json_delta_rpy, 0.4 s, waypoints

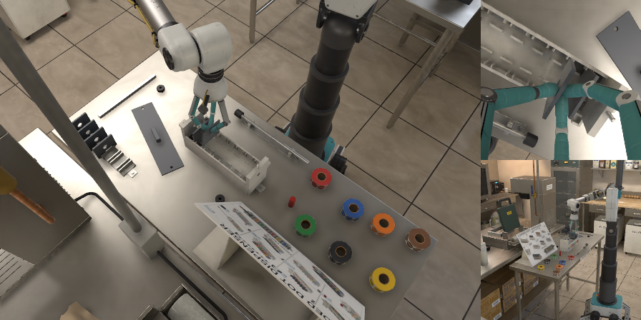R 401 -202 130, 9 -2 -100, -19 -98 0, 2, tips 0 -10 199, 5 4 199, -5 4 199. Base. Camera 871 145 998, -43 -23 -88, -49 87 1

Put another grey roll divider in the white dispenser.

{"arm": {"position": {"x": 0.7, "y": -2.3, "z": -7.8}, "rotation": {"roll": 0.9, "pitch": 0.3, "yaw": -0.5}, "grip": 0.00, "thumb": {"thumb_x": 0.0, "thumb_y": 8.2, "thumb_z": -3.1}, "index": {"index_x": -9.0, "index_y": -6.9, "index_z": -4.0}, "middle": {"middle_x": 9.6, "middle_y": -6.6, "middle_z": -4.3}}, "base": {"forward": 0.0, "left": 0.3, "turn_left": 0.0}}
